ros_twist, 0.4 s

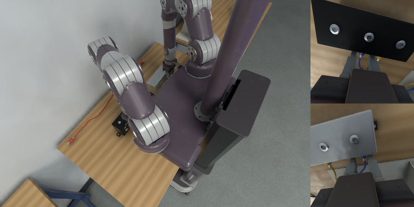R 285 -313 85, -2 2 -100, -5 -100 -2, 30. L 288 91 87, -3 2 -100, 3 -100 -2, 30. Base. Camera -92 331 968, 33 -39 -86, -83 -55 -6

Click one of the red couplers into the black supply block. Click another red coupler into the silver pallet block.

right_twist: {linear: {x: 0.034, y: -0.009, z: 0.122}, angular: {x: -0.01, y: 0.06, z: -0.67}}
right_gripper: {position: 0.030}
left_twist: {linear: {x: 0.034, y: 0.035, z: 0.120}, angular: {x: 0.04, y: 0.02, z: 0.68}}
left_gripper: {position: 0.030}
cmd_vel: {linear: {x: 0.000, y: 0.000}, angular: {z: 0.000}}
